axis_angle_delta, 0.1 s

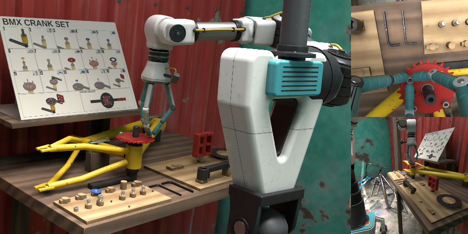R 525 -72 152, 0 0 -100, 45 89 0, 8, tips 0 -9 199, 9 5 199, -10 6 199. Base. Camera -675 800 531, 76 -61 -22, -60 -79 11

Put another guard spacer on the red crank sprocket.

position: 0.0 0.0 -0.3; rotation: 0.59 -0.80 -0.11 0.1; gripper: 0.0; thumb: 0.0 0.3 -0.1; index: -0.5 -0.3 -0.1; middle: 0.4 -0.2 -0.2
